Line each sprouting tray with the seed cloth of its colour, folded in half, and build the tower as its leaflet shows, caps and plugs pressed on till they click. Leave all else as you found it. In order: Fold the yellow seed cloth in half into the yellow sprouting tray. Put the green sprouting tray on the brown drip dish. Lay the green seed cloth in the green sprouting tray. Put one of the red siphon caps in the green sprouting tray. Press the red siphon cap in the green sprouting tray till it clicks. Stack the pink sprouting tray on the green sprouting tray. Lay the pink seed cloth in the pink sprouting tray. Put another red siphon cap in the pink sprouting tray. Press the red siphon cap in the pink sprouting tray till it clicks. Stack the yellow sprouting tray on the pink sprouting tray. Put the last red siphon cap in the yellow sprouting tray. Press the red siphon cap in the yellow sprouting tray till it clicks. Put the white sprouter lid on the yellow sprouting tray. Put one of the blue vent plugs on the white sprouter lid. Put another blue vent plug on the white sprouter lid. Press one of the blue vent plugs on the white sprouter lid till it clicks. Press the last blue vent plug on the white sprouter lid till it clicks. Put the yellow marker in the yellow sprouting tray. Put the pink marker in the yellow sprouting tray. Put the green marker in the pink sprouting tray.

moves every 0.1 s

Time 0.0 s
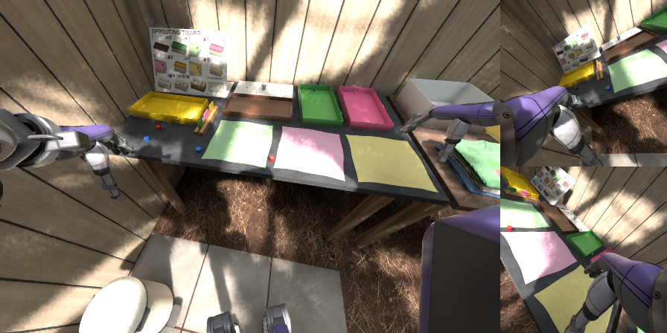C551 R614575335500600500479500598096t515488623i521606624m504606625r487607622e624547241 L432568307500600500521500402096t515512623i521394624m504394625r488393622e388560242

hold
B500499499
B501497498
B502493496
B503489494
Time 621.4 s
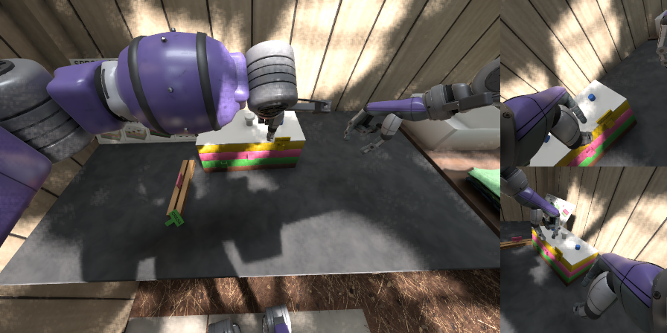C551 R568572332472595486450497586022t515521624i515573626m506544574r490540566e625523251 L511570339500600510486510401009t515471624i516436625m506457574r490460566e433527293

L474502490499516501500
L474502490498516500500
L474502490498517500500
L475502491499516501500e466499482
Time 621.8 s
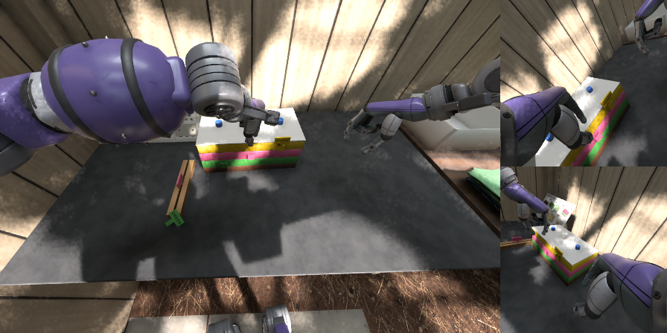C551 R568572332472595486450497586022t515521624i515573626m506544574r490540566e625523251 L500571335502600508462508408009t515471624i516436625m506457574r490460566e417528287

L474502491499516501500e469497481
L474502491499516501500
L474505492499516501500
L475508495498515501500
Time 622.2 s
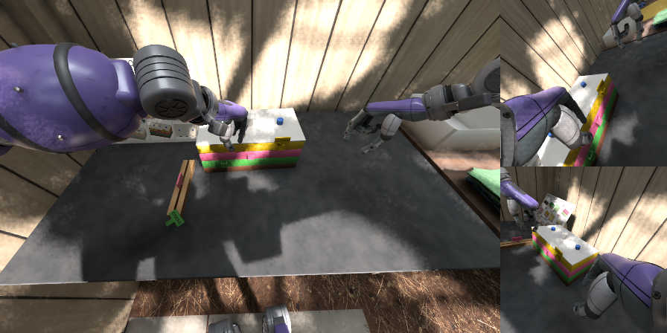C551 R567572332472595486450497586022t515521624i515573626m506544574r490540566e625523251 L490572331502600507444507418009t515471624i516436625m506457574r490460566e404528278

L475510497498515501500
L476510497499515501500
L475510497499516501500
L474510496499516501500
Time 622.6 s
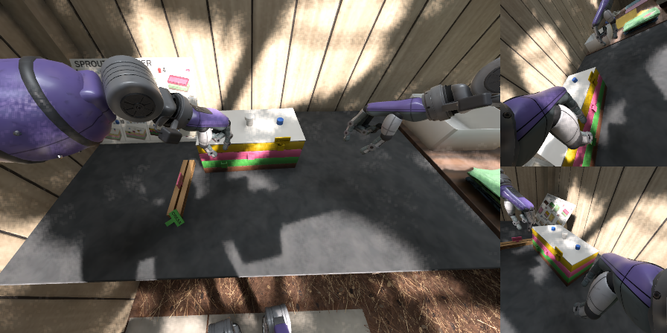C551 R567572332472595486450497586022t515521624i515573626m506544574r490540566e625523251 L478577329502600504424504435009t515471624i516436625m506457574r490460566e396530271

L475509497499516501500
L475510496499516501500
L475510496499516501500e492503490
L475510497499516501500
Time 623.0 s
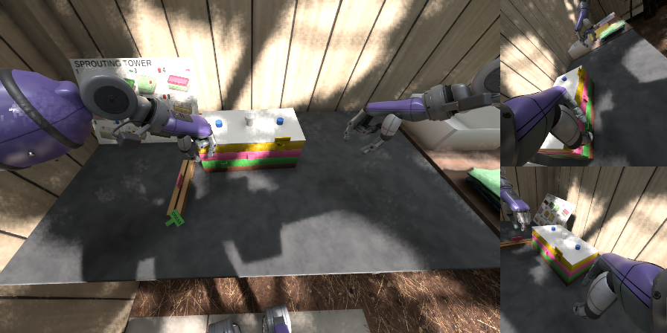C551 R568572332472595486450497586022t515521624i515573626m506544574r490540566e625523251 L467581327502600502411503454009t515471624i516436625m506457574r490460566e392533265

L475509497499516502500
L475510497499516502500
L475515498499516501500
L473521500499515501500
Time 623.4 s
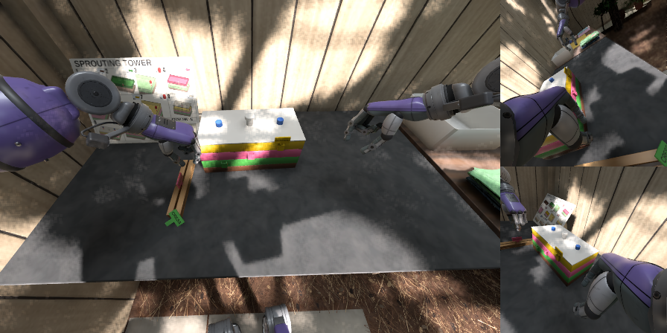C551 R568572332472595486450497586022t515521624i515573626m506544574r490540566e625523251 L456586326501600501403501477009t515471624i516436625m506457574r490460566e391536263

L473523502500515501500
L474523502500515501500
L483519501499510501500
L492513500
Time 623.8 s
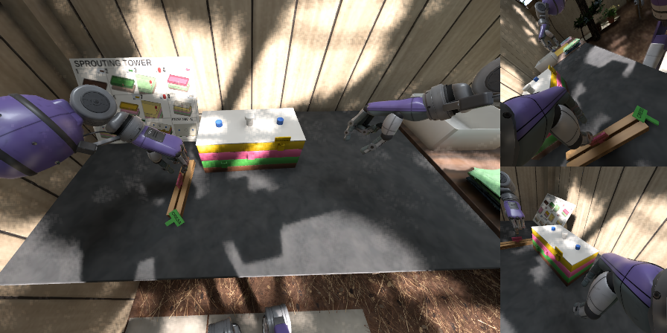C551 R568572332472595486450497586022t515521624i515573626m506544574r490540566e625523251 L446595327500600500400500496009t515471624i516436625m506457574r490460566e392541263

L496510500500501501500
L496510499500501500500
L498507500500501500500e500499500
hold
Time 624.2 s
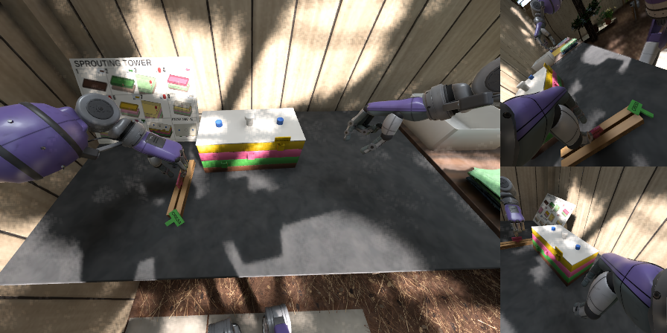C551 R568572332472595486450497586022t515521624i515573626m506544574r490540566e625523251 L445599326500600499400500498009t515471624i516436625m506457574r490460566e392542263

hold
hold
L500505500
L500511500
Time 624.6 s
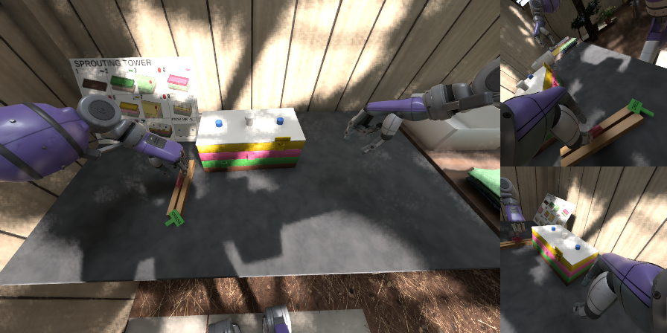C551 R568572332472595486450497586022t515521624i515573626m506544574r490540566e625523251 L445600327499600500400499498009t515471624i516436625m506457574r490460566e392542263

L500514500
L500513500
L500508500
hold
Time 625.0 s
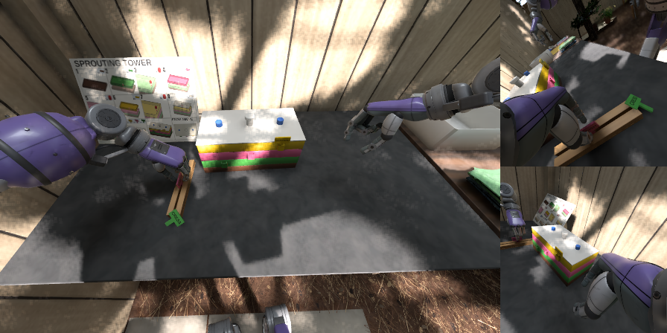C551 R568572332472595486450497586022t515521624i515573626m506544574r490540566e625523251 L445605327499600499400499498009t515471624i516436625m506457574r490460566e393544263

L500500500
hold
Lt500497500i500502500
Lt500495500i500505500
Lt500495500
Lt500495500i500505500
Lt500496500i501505500
